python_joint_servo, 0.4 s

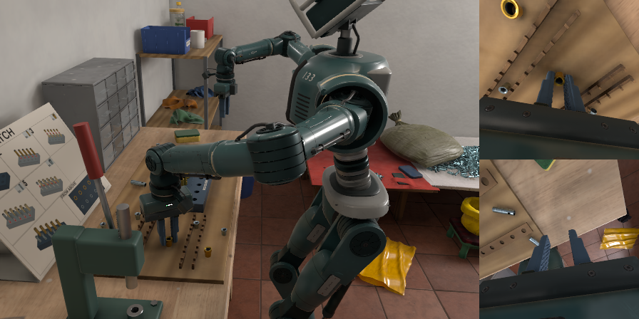R joints 121 75 -122 120 -84 85 57, 373 -339 133, 0 0 -100, -26 -97 0, 32. L joints 98 61 -116 102 -89 70 -20, 446 319 34, 0 -1 -100, 87 50 0, 17. Torso joints 429. Base. Camera 252 1066 598, 4 -90 -42, -100 -5 3
right.servo_j([2.114, 1.315, -2.123, 2.088, -1.469, 1.483, 0.996])
right.gripper.move(0.032)
left.servo_j([1.718, 1.060, -2.024, 1.783, -1.562, 1.228, -0.346])
left.gripper.move(0.017)
torso.move(0.429)
base.move(0.000, 0.000, 0.000)

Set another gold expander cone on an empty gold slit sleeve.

right.servo_j([2.114, 1.316, -2.124, 2.087, -1.470, 1.482, 0.994])
left.servo_j([1.768, 0.958, -1.955, 1.778, -1.446, 1.353, -0.324])
left.gripper.move(0.000)
